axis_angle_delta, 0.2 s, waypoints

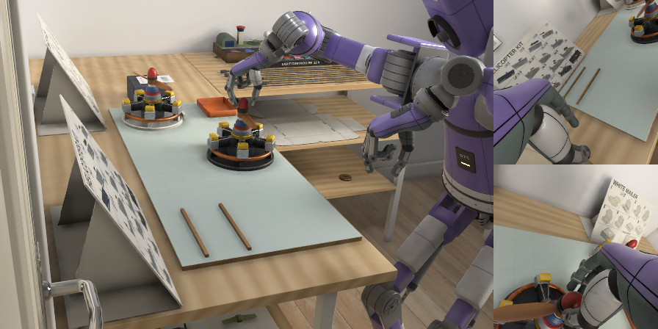R 385 -454 170, 1 0 -100, 59 -81 0, 25, tips 15 26 125, 24 66 126, 5 66 125, -11 43 55. L 462 70 214, 0 0 -100, -65 76 0, 18, tips 15 -25 125, 15 -70 126, 6 -44 74, -10 -40 66. Base. Camera 1300 679 675, -58 -70 -43, -79 62 6

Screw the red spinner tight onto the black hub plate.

right position: 0.0 -0.1 -0.1; rotation: 0.00 0.00 1.00 24.0; gripper: 2.8; thumb: 0.0 -0.2 0.0; index: 0.0 0.3 0.0; middle: 0.0 0.2 0.0; ring: 0.0 0.0 0.0
left position: 0.0 0.0 0.0; gripper: 1.7; thumb: 0.0 0.0 0.0; index: 0.0 0.1 0.0; middle: 0.0 0.1 -0.1; ring: 0.0 0.0 -0.1
base: 0.0 0.0 0.0
